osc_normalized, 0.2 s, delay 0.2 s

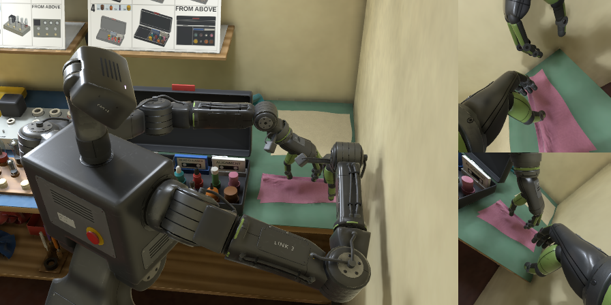R 486 -327 940, 1 0 -100, 86 52 1, 48, tips 14 15 125, 21 79 125, 4 79 126, -12 80 122, -28 82 110. L 543 -217 886, 0 -1 -100, -45 89 -1, 52, tips 15 -13 125, 21 -80 126, 4 -81 125, -13 -81 121, -28 -83 110. Base. Camera -541 -741 1953, 63 45 -63, 56 -83 -4

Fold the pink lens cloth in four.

[0.000, 0.000, 0.000, 0.000, 0.000, 0.000, -0.03, 0.000, 0.000, 0.000, 0.000, 0.000, 0.000, 0.000, 0.000, 0.000, 0.000, 0.000, 0.000, 0.000, 0.000, 0.000, -0.002, -0.001, -0.002, 0.000, 0.000, 0.000, -0.10, 0.000, 0.000, 0.000, 0.000, 0.000, 0.000, 0.000, 0.000, 0.000, 0.000, 0.000, 0.000, 0.000, 0.000, 0.000, 0.000, 0.000, 0.000]
